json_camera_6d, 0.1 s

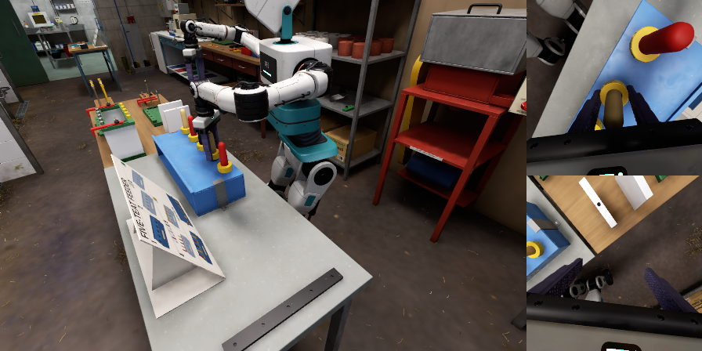R -352 -508 1394, 4 82 57, 21 -57 80, 128. L -202 -89 1038, 5 82 57, -29 56 -78, 53. Base. Camera 643, -4 -82 -57
{"right": {"position": [-0.352, -0.508, 1.394], "rotation": [-0.977, -0.089, 0.196, 0.211, -0.568, 0.796], "gripper": 0.128}, "left": {"position": [-0.202, -0.089, 1.038], "rotation": [0.957, 0.129, -0.260, -0.287, 0.560, -0.778], "gripper": 0.053}, "base": [0.000, 0.000, 0.000]}

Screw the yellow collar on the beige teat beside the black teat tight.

{"right": {"position": [-0.352, -0.508, 1.394], "rotation": [-0.977, -0.089, 0.196, 0.211, -0.568, 0.796], "gripper": 0.128}, "left": {"position": [-0.202, -0.089, 1.038], "rotation": [0.777, 0.331, -0.535, -0.628, 0.469, -0.622], "gripper": 0.045}, "base": [0.000, 0.000, 0.000]}
